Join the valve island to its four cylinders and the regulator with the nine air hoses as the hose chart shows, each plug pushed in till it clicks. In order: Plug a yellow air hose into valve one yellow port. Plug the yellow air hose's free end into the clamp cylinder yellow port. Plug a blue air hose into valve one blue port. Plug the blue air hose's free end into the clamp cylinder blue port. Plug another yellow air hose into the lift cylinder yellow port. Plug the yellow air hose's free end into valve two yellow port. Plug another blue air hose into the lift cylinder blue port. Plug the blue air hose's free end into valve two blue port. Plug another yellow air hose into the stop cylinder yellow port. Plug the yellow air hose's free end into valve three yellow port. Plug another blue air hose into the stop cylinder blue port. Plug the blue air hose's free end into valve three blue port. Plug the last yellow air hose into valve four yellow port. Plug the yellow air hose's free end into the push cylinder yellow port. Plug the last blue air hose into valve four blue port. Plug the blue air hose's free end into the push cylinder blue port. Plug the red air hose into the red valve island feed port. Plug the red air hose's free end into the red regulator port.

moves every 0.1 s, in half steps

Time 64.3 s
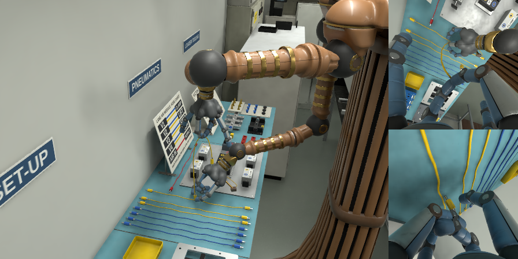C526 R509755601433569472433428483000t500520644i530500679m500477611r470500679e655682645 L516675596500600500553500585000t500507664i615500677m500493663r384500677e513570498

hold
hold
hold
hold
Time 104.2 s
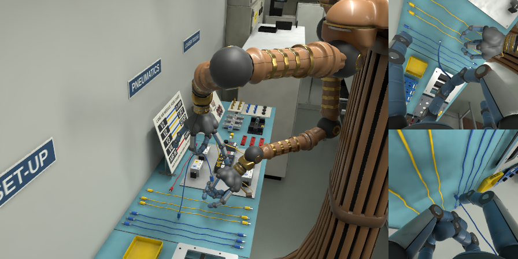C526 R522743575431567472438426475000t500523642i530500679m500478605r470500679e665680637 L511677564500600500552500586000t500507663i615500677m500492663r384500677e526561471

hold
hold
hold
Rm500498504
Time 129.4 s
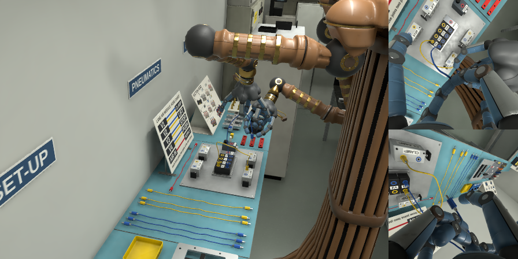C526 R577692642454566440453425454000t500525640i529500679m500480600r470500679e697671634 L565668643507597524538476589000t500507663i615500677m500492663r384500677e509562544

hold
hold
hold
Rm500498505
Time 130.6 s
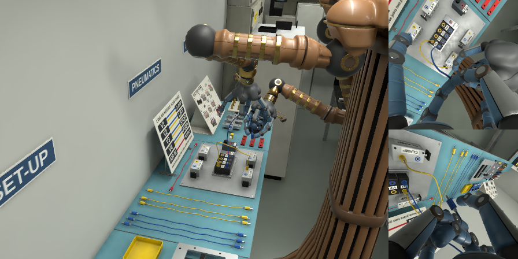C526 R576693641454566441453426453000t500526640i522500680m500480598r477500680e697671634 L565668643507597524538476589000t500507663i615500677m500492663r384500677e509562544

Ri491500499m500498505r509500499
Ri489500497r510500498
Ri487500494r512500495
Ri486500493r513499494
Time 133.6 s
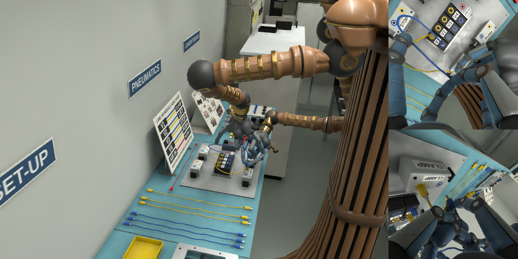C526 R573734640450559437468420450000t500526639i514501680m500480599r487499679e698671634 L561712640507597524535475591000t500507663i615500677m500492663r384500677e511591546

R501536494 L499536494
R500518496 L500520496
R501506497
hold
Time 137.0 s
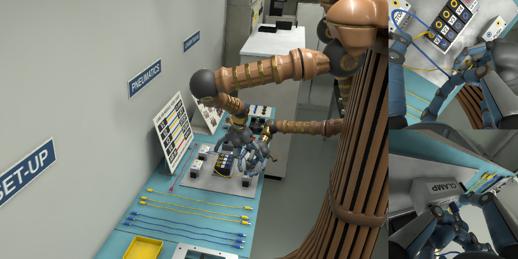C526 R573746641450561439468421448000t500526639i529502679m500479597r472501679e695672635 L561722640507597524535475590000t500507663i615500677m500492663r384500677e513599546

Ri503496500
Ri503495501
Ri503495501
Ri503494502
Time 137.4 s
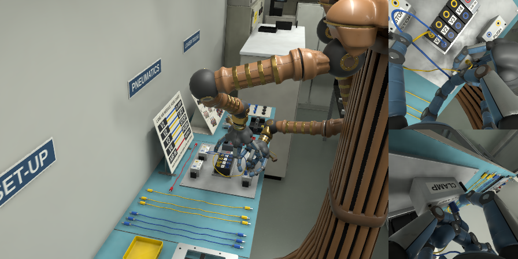C526 R573746641450561439468421448000t500526639i529501678m500480598r470500679e695672635 L561722640507597524535475590000t500507663i615500677m500492663r384500677e513599546

hold
Ri503494503
hold
R502500499i504494502 L502500496500498500500
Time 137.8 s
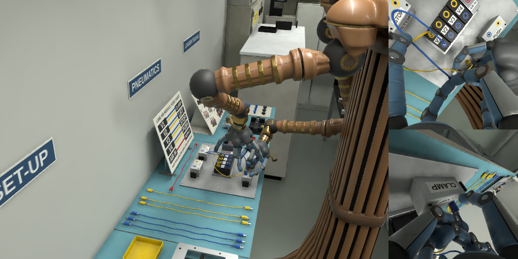C526 R573746641450561439468421448000t500526639i529501680m500479597r470500679e695672635 L561722640507597524534475591000t500507663i615500677m500492663r384500677e513599546

R509494506 L505512481503494498500
R517484516i504494500 L508524460510490494500
R524474523i503496499 L509528450512488493500
R527466528i499502498 L507524454511490495500
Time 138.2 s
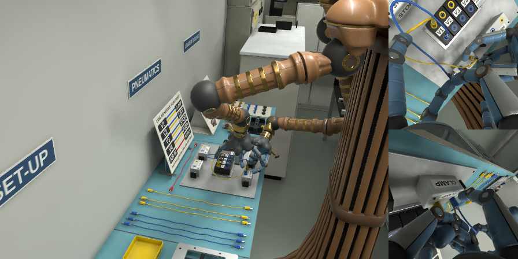C526 R577742645450561439467421448000t500526639i533495680m500480598r470500679e697671634 L562727632509595530527468591000t500507663i615500677m500492663r384500677e514606534

R528466530500500500500i498504499 L505516471508494497500
R525470529i497504500
R521476527
R518480522
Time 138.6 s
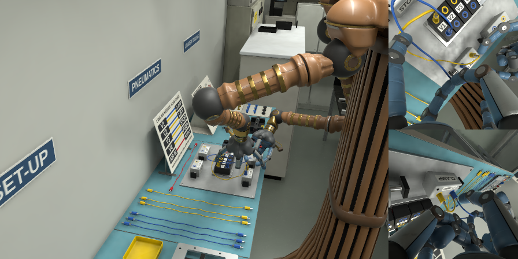C526 R582736651450561439467421448000t500526639i530499679m500479597r470500679e699670634 L562728630509594533525466591000t500507663i615500677m500492663r384500677e515609527

R511488510
hold
hold
hold
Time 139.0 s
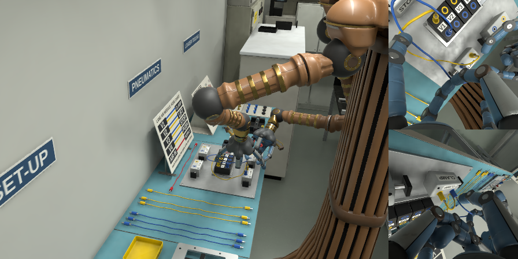C526 R583735652450561439467421448000t500526639i530499679m500480597r470500679e700670634 L562728630509594533525466591000t500507663i615500677m500492663r384500677e515609528

hold
Lt500508501m500494506
Lt500516506m500484510
Lt500534519
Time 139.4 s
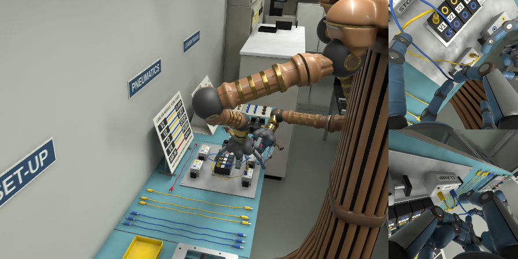C526 R582735652450561439467421448000t500526639i530499679m500479597r470500679e700670634 L562728630509594533525466591015t500519668i615500677m500484669r384500677e515609528

Lt500534517m500484508
Lt500538512m500485506
Lt500540506m499485505
Lt500540501m499486503
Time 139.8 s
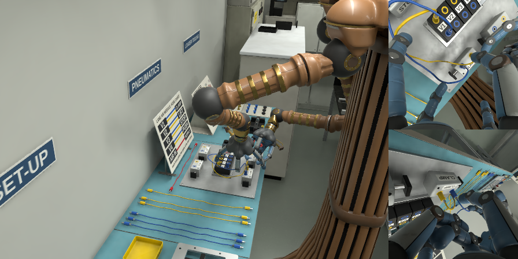C526 R582735652450561439467421448000t500526639i530499679m500479597r470500679e700670634 L562728630509594533525466591087t500572686i615500677m500465677r384500677e515609528

Lt500536496m500487502
Lt500531492m500487502
Lt500523493m500487501
Lt500515495m500490500
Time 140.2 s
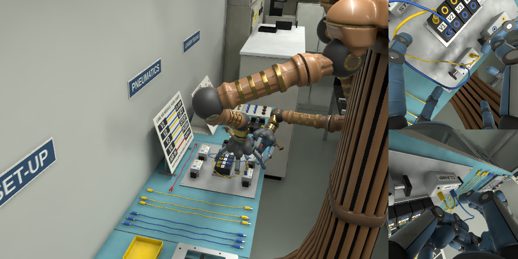C526 R582735652450561439467421448000t500526639i530499679m500479597r470500679e700670634 L562728630509594533525466591141t500611678i615500677m500450679r384500677e515609528

Lt500509497m500494500
Lt500507498
Lt500503499
hold
Ri508501499r491500500 Lt500498500
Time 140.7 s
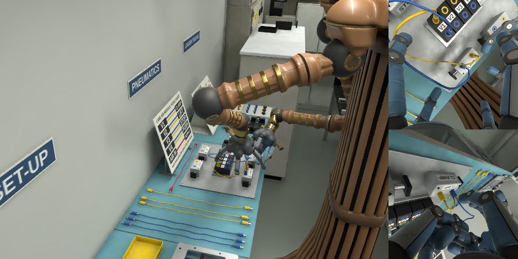C526 R582735652450561439467421448000t500526639i530499679m500479596r470500679e700670634 L562728630509594533525466591153t500618676i615500677m500446679r384500677e515609528

Rr490500500 Lt500498500
Ri519500505r481500505
Ri519500505r481500505
Ri519500504r480500504
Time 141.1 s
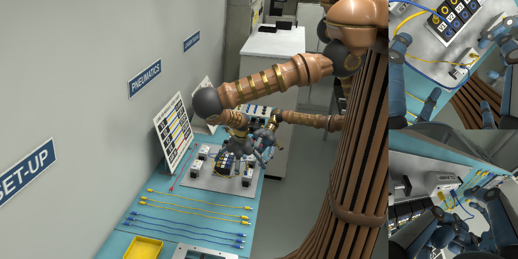C526 R582735652450561439467421448000t500526639i547500683m500479597r451500683e700670634 L562728630509594533525466591150t500616676i615500677m500446679r384500677e515609528

Ri520500502r480500502
Ri520500501r480500501
Ri520500500r480500500
Ri520500499r480500499
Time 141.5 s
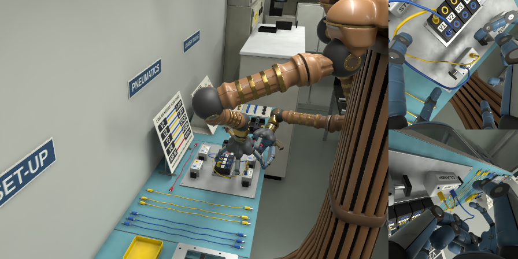C526 R582735652450561439467421448000t500526639i571500685m500479596r426500685e700670634 L562728630509594533525466591150t500616676i615500677m500446679r384500677e515609528

Ri520500498r481500498
Ri518500497r484500497
Ri516500496m500499508r486500496
Ri512500496r489500496
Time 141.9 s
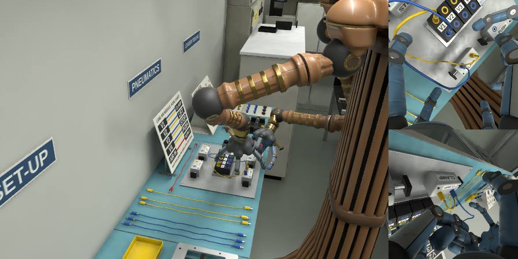C526 R582735652450561439467421448000t500526638i594500682m500479596r405500682e700670634 L562728630509594533525466591150t500616676i615500677m500446679r384500677e515609528

R504496502i508500497 L502496499
R515482517 L502470499e491476501
R529466531m500498506 L502440499e485456498
R540454546e502500496 L502416499e481440495
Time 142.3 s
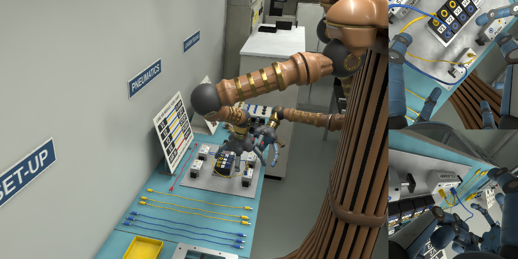C526 R585731656450561439467421448000t500527638i602500679m500480597r398500679e701669634 L562722630509594533525466591150t500616676i615500677m500446679r384500677e514604527

R544446553 L503406498e480432494
R547440553 L503402498e482428494
R543436551m500498506 L502402499e484426493
R534428540 L501410502e488432496
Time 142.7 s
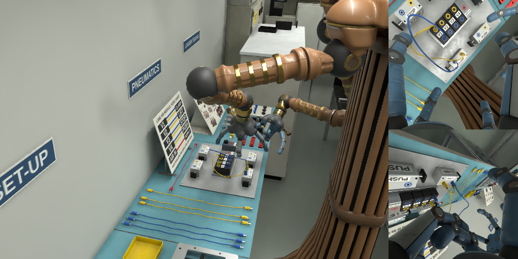C526 R595719667450562439467421448000t500527638i602500679m500479597r398500679e702669634 L562701630509594533525466591150t500616676i615500677m500446679r384500677e510589525

R524418527e505500520 L502424499e491440496
R513410513e530490540 L502452499
R507410503e537486552
R503416498e534484552
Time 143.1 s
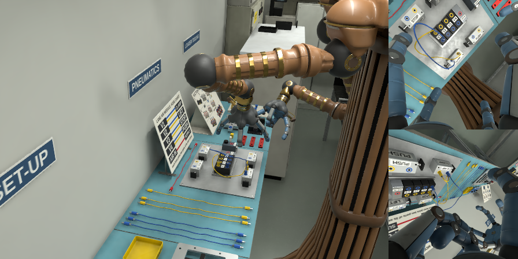C526 R598700671450562439467422447000t500526638i602500679m500479597r398500679e707667640 L562690630509594533525466591151t500616676i615500677m500446679r384500677e509581525

R501428497e521490541 L502500499
R501456497e507496522
Re500500507
hold
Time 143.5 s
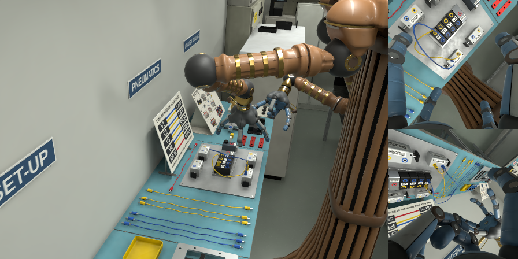C526 R598690671450562439467422447000t500526638i602500679m500479597r398500679e710665646 L562690630509594533525466591151t500616676i615500677m500446679r384500677e509581525

R501498497
R501498497i493500500r506500500
Ri480500504r520500504
Ri480500503r520500503
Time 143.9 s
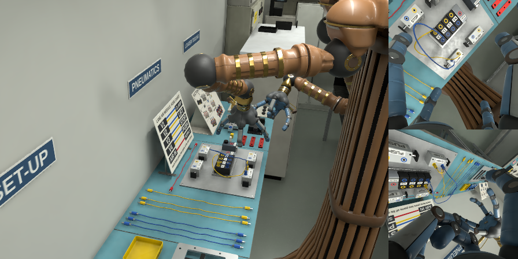C526 R598690671450561439467421448000t500526638i594500680m500479597r406500680e710665646 L562690630509594533525466591151t500616676i615500677m500446679r384500677e509581525

Ri480500502r520500502
Ri480500501r520500501
Ri481500500r519500500
Ri483500500r518500500
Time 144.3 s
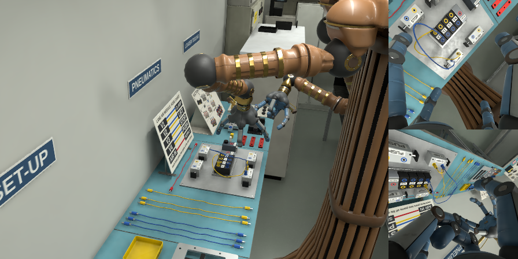C526 R598690671450561439467421448000t500527638i568500682m500479597r432500683e710665646 L562690630509594533525466591151t500616676i615500677m500446679r384500677e509581525

Ri485500500r516500499
Ri486500500r515500499
Ri486500499r514500499
Ri486500499r513500499
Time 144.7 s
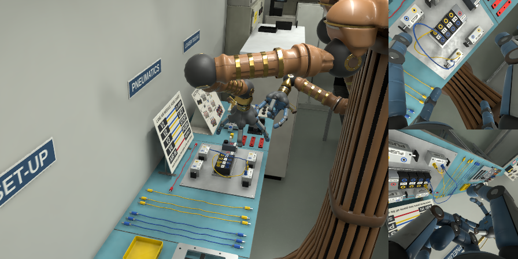C526 R598690671450561439467421448000t500526638i550500682m500479596r451500682e710665646 L562690630509594533525466591151t500616676i615500677m500446679r384500677e509581525

Ri486500498r513500498
Ri486500498r513500498
Ri488500498r511500498 L501498494t500490503i531500481m500502500r470500481
L491502477497500499500t500481503m500507500
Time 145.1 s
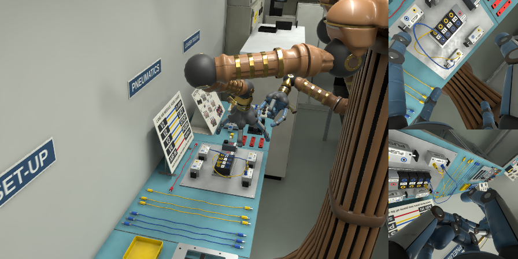C526 R598690671450561439467421448000t500527638i533500680m500479596r467500680e710665646 L562690630509594533525466591148t500613676i623500673m500446679r376500673e509581525

L480508456494500501500t500479503m500512496
L473512437490500504500t500484501m500512493
L466516422488500503500t500488500m500510490
L462518416486500504500t500488499m500511488e502458461
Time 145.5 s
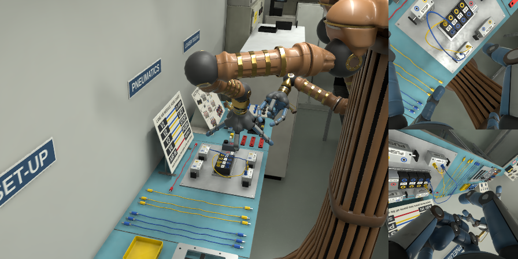C526 R598690671450561439467421448000t500526638i530500679m500479596r470500679e710665646 L556693618508596527525472593109t500589679i645500658m500460671r354500658e509577517

L460518409484500505500t500486500m500511492
L460518409483500503500t500484500m500511496
R501498497 L459518410483500503500t500487500m500509498
R492498479500504500500 L459518410484500505500t500488500m500512499
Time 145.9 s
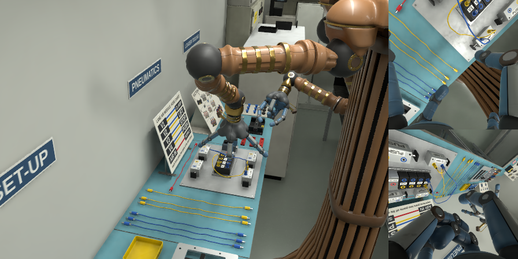C526 R598690671450561439467421448000t500527638i530500679m500479596r470500679e710665646 L546697598505599516526484595077t500570679i646500658m500474663r354500658e511568508

R481500458501508497500 L459520410484500505500t500488500m500511500
R472502440501512497500 L460528412486500504500t500488500m500505500e511492465
R465502428501514497500 L463540417486500504500t500488500m500504500e514528451
R459500419501514497500 L471558431488500503500t500488500e521574440
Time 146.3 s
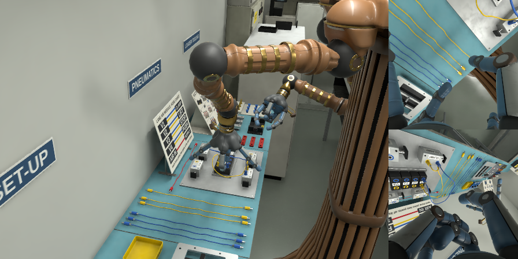C526 R592691659447562443462422451000t500527639i529500679m500479595r470500679e714663641 L537704579502600505527494596053t500555679i646500658m500483663r354500658e513568498

R456500414501516497500 L476576447489500502500t500488496e518582456
R455502413501516497500 L486590466t500488490
R457502416501516497500 L493596485497500502500t500490489
R457500416501518497500 L500598496t500489489
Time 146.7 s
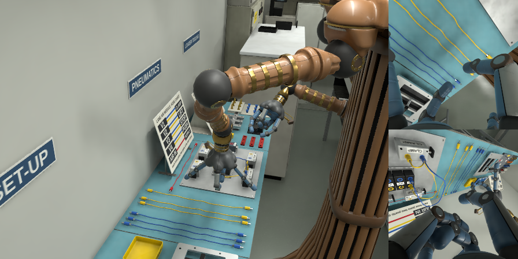C526 R581691641442564450454423455000t500527638i529500679m500479596r470500679e716661635 L533723570501600500527499596035t500539670i646500658m500484663r354500658e516585493

R457500416501518497500 L503598501t500487493
R457500416499516498500e490500469 L506592501t500489496e523592500
R459502415499516498500e484504467 L503582501t500492499e540604477
R461502418501516497500e482506471 L502566499t500493500e544594473
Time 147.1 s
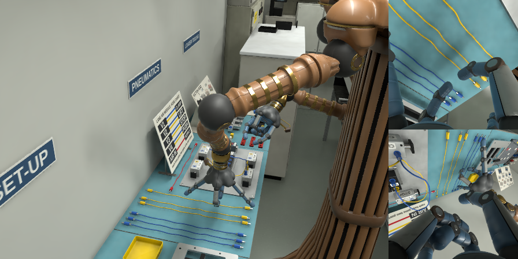C526 R571692623438566457447425461000t500527639i529500679m500479596r470500679e715661629 L533744570501600500527500596021t500525663i646500658m500484663r354500658e521605493

R466502427501514497500e480508475 L503550501e532564487
R472500444499512498500 L503528501t500495500
R477500460500508500500e485510498 Lm500500499
R489500479500504500500e489510509 L502498503t500498498i499500501m500504497r501500501
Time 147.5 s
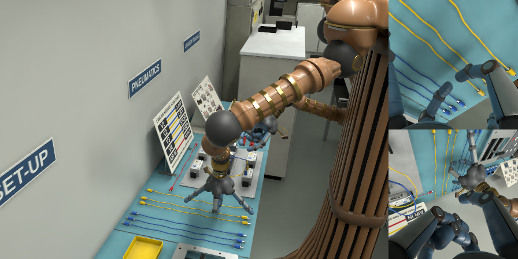C526 R563692610436567463442426466000t500527638i529500679m500479596r470500679e711662625 L533751570501600500527500596014t500518663i646500658m500485663r354500658e525613491

R499500494 Lt500497500i500500499m500499500r500500499
Lm500499501
Li501500499m500498501r498500498
Lr495500496
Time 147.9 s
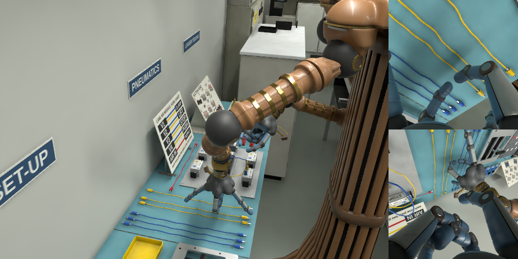C526 R563692609436567463442426466000t500527638i529500679m500479596r470500679e711663626 L533751570501600500527500596011t500515663i645500657m500485663r358500661e525613491

hold
Lr498500498
R504502502 L500498504
hold
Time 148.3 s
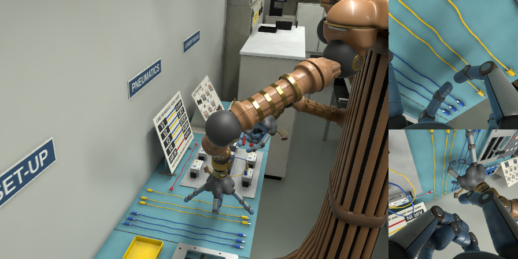C526 R563693609436567463442426466000t500527638i529500679m500479596r470500679e711663626 L533751570501600500527500596011t500515663i646500657m500484663r354500658e525613491

R504500502
hold
hold
L503516501498506501500e514524496
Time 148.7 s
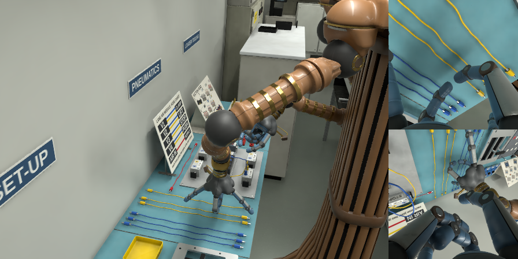C526 R563693609436567463442426466000t500527638i529500679m500479596r470500679e711663626 L533751571500600500528500596011t500515663i646500657m500484663r354500658e525613492

L504532500498510501500e526544493
L507540500500512500500e520540502
L504538502501512502500
L504534502501508502500
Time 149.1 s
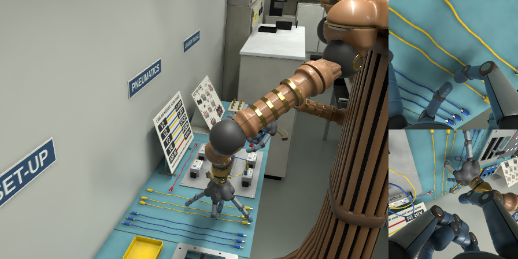C526 R563693609436567463442426466000t500527638i529500679m500479596r470500679e711662626 L533760571500600500536500593011t500515663i646500657m500484663r354500658e529621492

L504528500500506500500
L503524501
L501520502
L503512501
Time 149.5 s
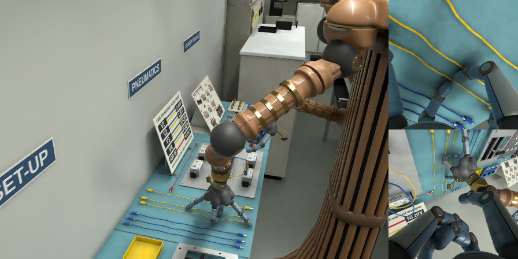C526 R563693609436567463442426466000t500527638i529500679m500479596r470500679e711662626 L533765571501600500538500593010t500515662i646500657m500485662r354500658e530624494

hold
Lt500501501
hold
Lt500498501m500502501
Lt500496501m500504501
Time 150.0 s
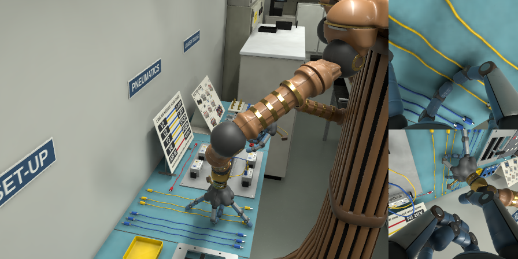C526 R563693609436567463442426466000t500527638i529500679m500479595r470500679e711662626 L533765570500600500538500593008t500513662i646500657m500486662r354500658e530624494

Lt500496501m500504501
Lt500496501m500504501
Lt500496501m500504501
Lt500496501m500504501
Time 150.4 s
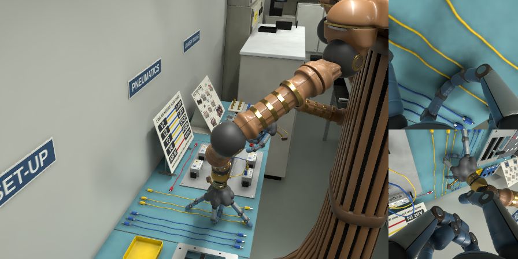C526 R563693609436567463442426466000t500527638i529500679m500479596r470500679e711662626 L533765570500600500538500593000t500508663i646500657m500491663r354500658e530624494

Lt500496500m500505501
Lt500499499m500501499
Lt500491492i496500503m500514489r503500503
Lt500483485i493500506m500524478r507500506
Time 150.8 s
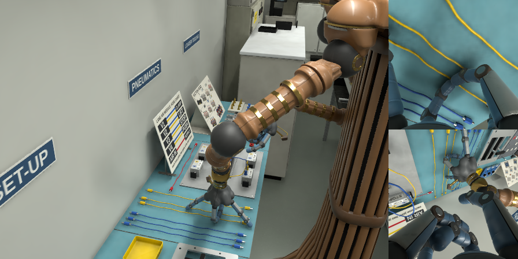C526 R563693609436567463442426466000t500527638i529500679m500479595r470500679e711663626 L533765570500600500538500593000t500507663i644500659m500492663r356500659e530624494

Lt500479480i492500506m500531469r508500506
Li492500506r508500506
Li492500506r508500506
Li492500505r508500506
Li492500505
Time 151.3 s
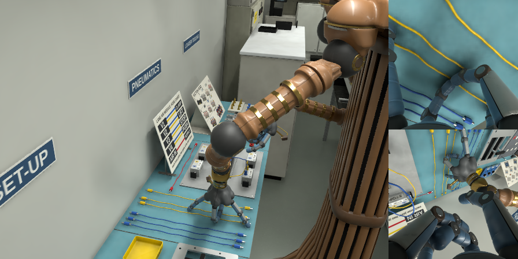C526 R563693609436567463442426466000t500527638i529500679m500479596r470500679e711663626 L533765570500600500538500593000t500507663i637500664m500492663r363500665e530624494

L503500501i492500505r508500506
L503482501i492500505
L503462501t500479480i492500505r508500506
L499450503i493500505
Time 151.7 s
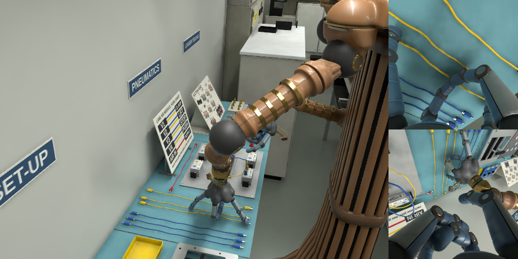C526 R563693609436567463442426466000t500527638i529500679m500478595r470500679e711663626 L533760570500600500538500593000t500507663i629500669m500492663r370500671e529621493

L497446502500502500500i494500504r501500501
L497436502500504500500i493500504
L494422501500504500500i492500504
L492408503500504500500i493500504
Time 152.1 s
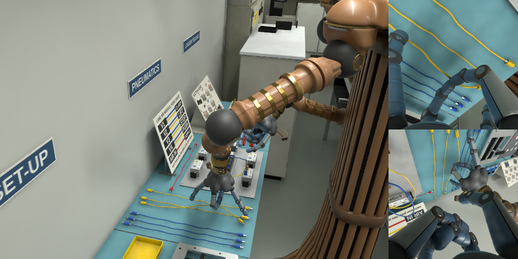C526 R563693609436567463442426466000t500527638i529500679m500479596r470500679e711662626 L532744571500600500540500592000t500507663i620500674m500492663r372500672e525612490

L490398504499504498500i494500503
L489392502497506499500
R500502500m500499508 L489392505500506500500e484424486
R489518490500504500500e490508506 L486396504499506498500e488426484
